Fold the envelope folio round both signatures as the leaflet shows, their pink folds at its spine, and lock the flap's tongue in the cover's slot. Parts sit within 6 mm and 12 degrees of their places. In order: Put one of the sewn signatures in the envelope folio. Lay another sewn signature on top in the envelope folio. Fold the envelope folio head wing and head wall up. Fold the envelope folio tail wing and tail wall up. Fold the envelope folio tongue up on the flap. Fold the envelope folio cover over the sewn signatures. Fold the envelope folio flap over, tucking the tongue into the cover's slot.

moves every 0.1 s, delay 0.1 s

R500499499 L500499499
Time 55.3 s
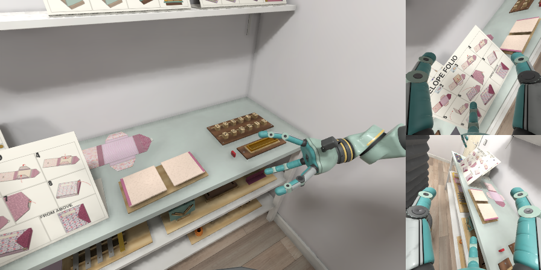C538 R544592335404529500501504600142t500418647i571541647m429541647e622524290 L380578296509542590599506488142t500582647i571459647m429459647e396500281

Rt500498499i502501499m498501499
Rt500490495i509505495m491505495
Rt500481488i518510489m482510489
Rt500476482i521512484m479512484
Rt500482485i517510486m483510486
hold
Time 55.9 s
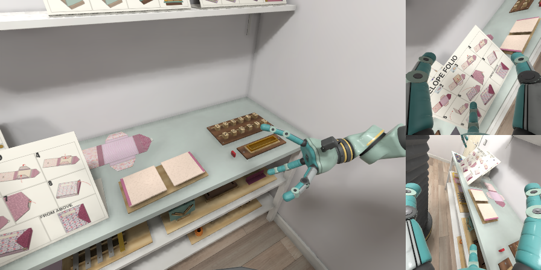C538 R544592335404529500501504600142t500396632i589551635m411551635e622524290 L380578296509542590599506488142t500582647i571459647m429459647e396500281

hold
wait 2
R500498499
R501498500501501500500
R504497502502503499500
R508496505504505499500
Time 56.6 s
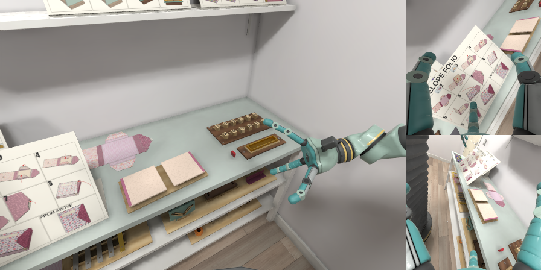C538 R545592336404529501502504600142t500391627i596555629m404555629e622524290 L380578296509542590599506488142t500582647i571459647m429459647e397500281

R511495507505506498500
R514495509506508498500
R517494512507510497500
R521494514508513497500
R524493515508514496500e511498480
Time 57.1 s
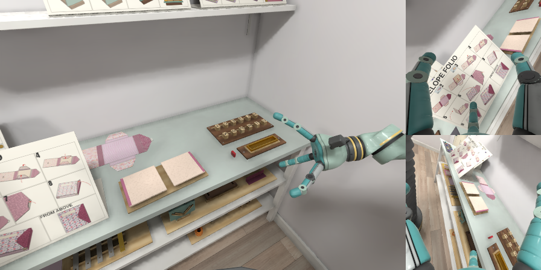C538 R551590341407532516515494599142t500391627i596555629m404555629e626524284 L380578296509542590599506488142t500582647i571459647m429459647e396500281

R528493515509516496500e512499478
R530492516509517496500
R532493515508518496500
R534495514508518496500
R535497513507519497500
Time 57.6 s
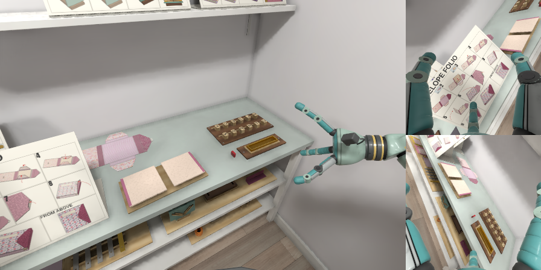C538 R566588350417533545540479589142t500391627i596555629m404555629e632524272 L380578296509542590599506488142t500582647i571459647m429459647e396500281

R535499512506520497500
R533502510504520497500
R530505508502519497500
R525509506500518498500
R520512504499516499500
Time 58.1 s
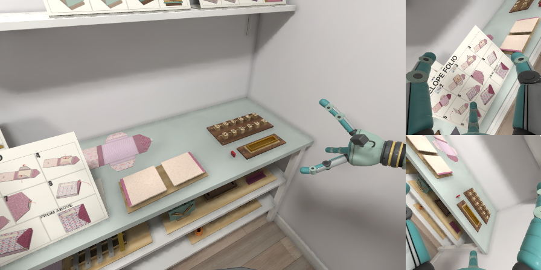C538 R582589356437533571564471571142t500391627i596555629m404555629e639533258 L379578296509542590599506488142t500582647i571459647m429459647e396500282

R513516502497514499500
R506518501495512499500
R498520500494509498500
R489521499493506498500e503537502
R482521498492503498500
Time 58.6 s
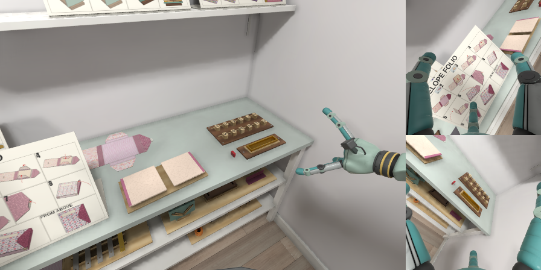C538 R587598358453539579577474558142t500391627i596555629m404555629e643549252 L379578296509542590599506488142t500582647i571459647m429459647e396500282

R474520496492500498500e498537512
R468518495491497497500e496533516
R463514494492495496500e493530521
R460512493492492494500e492526524
R459509491492490493500e490522527
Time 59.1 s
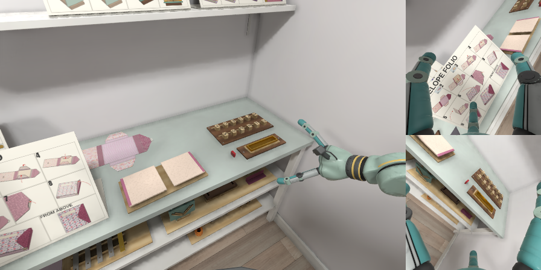C538 R573607357453552572574478564142t500391627i596555629m404555629e642564257 L379578296509542590599506488142t500582647i571459647m429459647e396500282

R459506490493488492500e489517529
R460504488494487492500e488514529
R463502487495487491500e488509529
R466500487496487491500e487507529
R469499487497487490500e487505528
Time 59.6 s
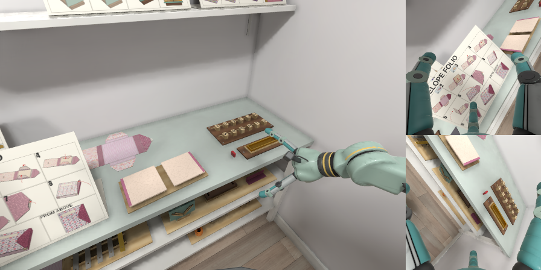C538 R556611352449564557559477578142t500391627i596555629m404555629e637572270 L380578296509542590599506488142t500582647i571459647m429459647e396500282

R473498487498487490500e487503526
R477496488499488490500e489497524
R481496489499489491500
R485496490499490492500
R488497491500492493500
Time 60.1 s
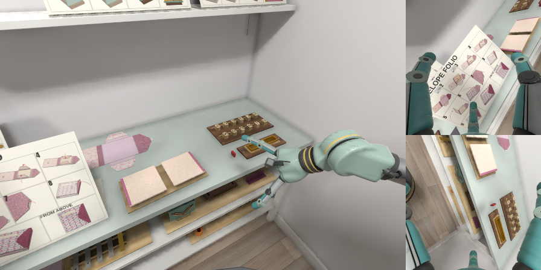C538 R543610346450575544536472589142t500391627i596555629m404555629e632572282 L380578296509542590599505488142t500582647i571459647m429459647e397500281

R491497492500493494500
R493497494500495496500
R496497496500496497500
hold
hold
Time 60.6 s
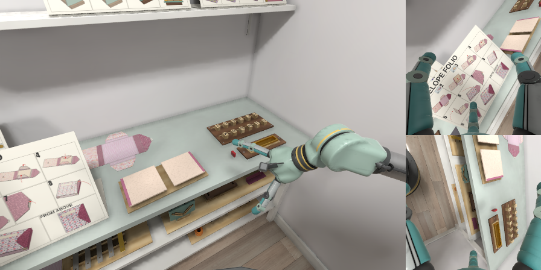C538 R539610343452579539524469592142t500391627i596555629m404555629e629571287 L380578296509542590599506488142t500582647i571459647m429459647e397500281

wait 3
R500498498
hold
hold
R500498499
hold
hold
B501499502
B504497509
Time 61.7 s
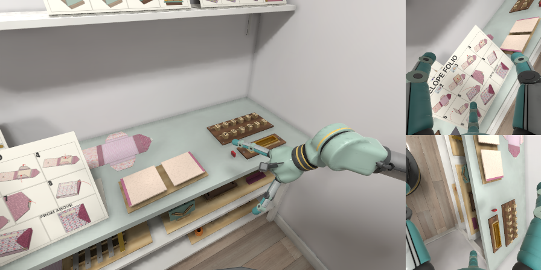C538 R539610343452579539524469592142t500391627i596555629m404555629e629571287 L380578296509542590599506488142t500582647i571459647m429459647e397500281

B508494520
B513490531
B517487541
B521485551
B525482559
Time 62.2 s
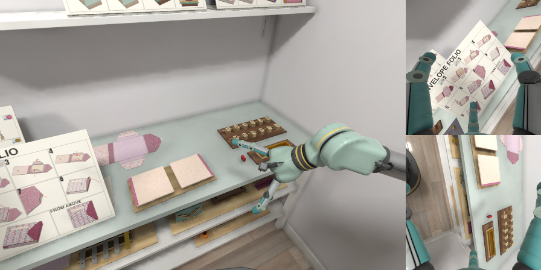C538 R539609344452579539524469592142t500391627i596555629m404555629e629571288 L380578297509542590599505488142t500582647i571459647m429459647e397500283

B528480566
B530479572
B532478576
B533477578
B534477578
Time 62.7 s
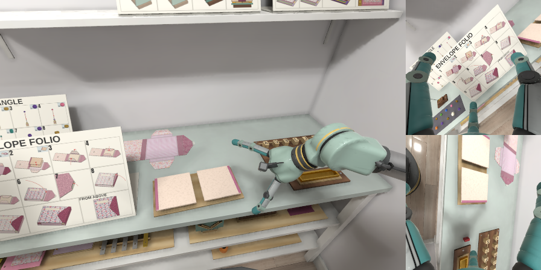C538 R539610343452579539524469592142t500391627i596555629m404555629e628571287 L379578297509542590599506488142t500582647i571459647m429459647e397500282

B533477577
B532478575
B530479571
B528481565
B524483558
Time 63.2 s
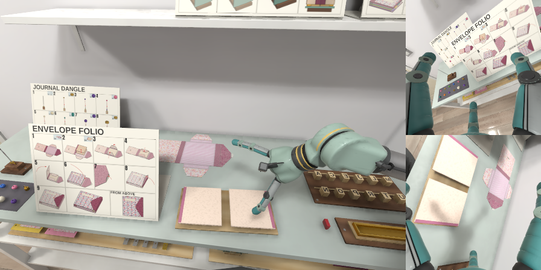C538 R539610343452579538524470592142t500391627i596555629m404555629e628571287 L379578296508542590599506488142t500582647i571459647m429459647e396500281

B520485549
B516488540
B512491530
B508494518
B503497507
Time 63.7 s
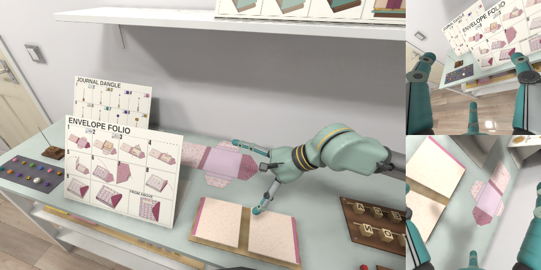C538 R539610342452579539524470592142t500391627i596555629m404555629e629571286 L380578296508542590599506488142t500582647i571459647m429459647e396500280

hold
hold
hold
hold
hold
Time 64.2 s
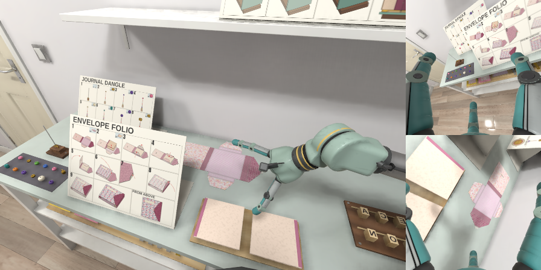C538 R539609343452579539524469592142t500391627i596555629m404555629e629571287 L380578296509542591599505488142t500582647i571459647m429459647e397500282

hold
hold
hold
R490503518500497500500
R480508538500493500500t500503503i495497504m505497504 L500499499
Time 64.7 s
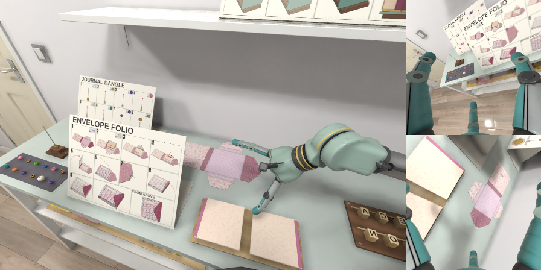C538 R539610343452579539524470592142t500391627i596555629m404555629e629571287 L380578296509542590599506488142t500582647i571459647m429459647e397500281

R473512551500490500500i497498502m503498502
R473513552500490500500t500503503i496498504m504498504
R473512551501491500500t500510506i487493509m513493509
R474511550501491500500t500507505i496498502m504498502
R474510550501491500500
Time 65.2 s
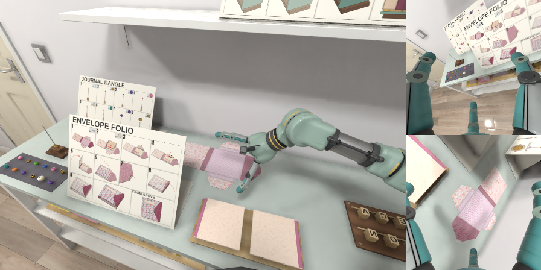C538 R528615364447579531511470595142t500396631i590552634m410552634e614577302 L380578296509542590599506488142t500582647i571459647m429459647e397500281

R474511550501491500500t500502503i500499500m500499500
R473512550501491500500t500499499i495497503m505497503
R473514549501492500500t500504502i487492508m513492508
R471518545501493500500t500501501i498499501m502499501
R469524538501495499500t500507505i493496504m507496504
